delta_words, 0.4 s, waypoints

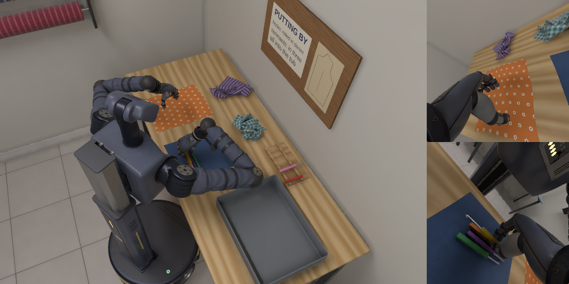R -117 1376 982, -10 98 19, -89 0 -46, 7, tips 15 35 124, 21 57 126, 5 57 125, -13 52 121, -28 54 109. L -210 1269 1238, 0 100 0, -63 0 -78, 70, tips 15 -4 125, 21 -89 125, 4 -89 125, -12 -90 122, -28 -92 108. Base. Camera 1414, 1 79 61, 100 -1 0

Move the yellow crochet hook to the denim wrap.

R down 7 close 7t499516495i499488495m500497499r501497499l500500500 L right 0 close 1t500500499i500500500m500500500r500500500l500500500 B500500500
